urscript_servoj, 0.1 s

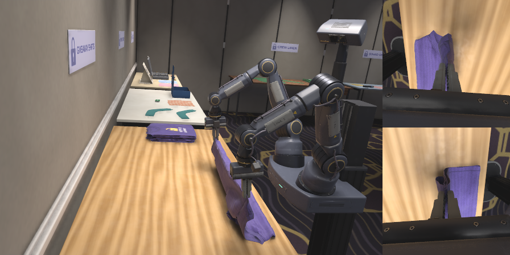R joints -14 25 -28 100 -11 61 84, 426 -300 180, -13 0 -99, -99 0 13, 5. L joints 3 24 -10 97 -19 63 88, 432 325 180, -12 0 -99, 99 -1 -12, 3. Torso joints 516. Base. Camera 791 1324 718, -13 -95 -28, -99 11 8
servoj([-0.2413, 0.4438, -0.4936, 1.7381, -0.1850, 1.0644, 1.4708]) # right
rq_move(244) # right
servoj([0.0577, 0.4192, -0.1743, 1.6925, -0.3336, 1.1026, 1.5274]) # left
rq_move(248) # left
set_torso([0.516])
set_base([0.000, 0.000, 0.0000])

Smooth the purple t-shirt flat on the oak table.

servoj([-0.2018, 0.5376, -0.4784, 1.6670, -0.1527, 1.0689, 1.4500]) # right
rq_move(239) # right
servoj([0.0999, 0.5079, -0.1344, 1.6216, -0.3445, 1.1136, 1.5382]) # left
rq_move(255) # left
